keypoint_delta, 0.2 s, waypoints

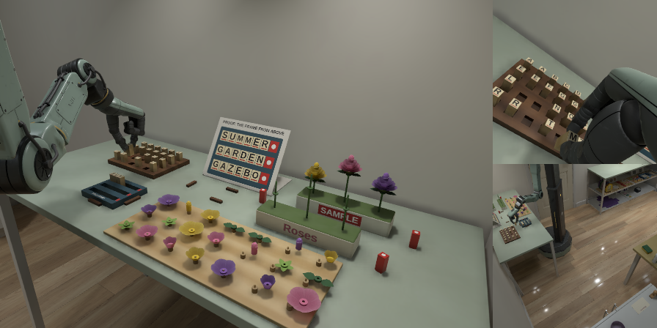R -357 334 964, 4 100 6, 58 -7 81, 2, tips 19 40 148, 22 70 150, 8 54 76, -13 52 68. Camera 445, 1 38 93, 100 -3 0

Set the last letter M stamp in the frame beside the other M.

R521519415497500496492503488t502515495i502486495m500500500r500500500
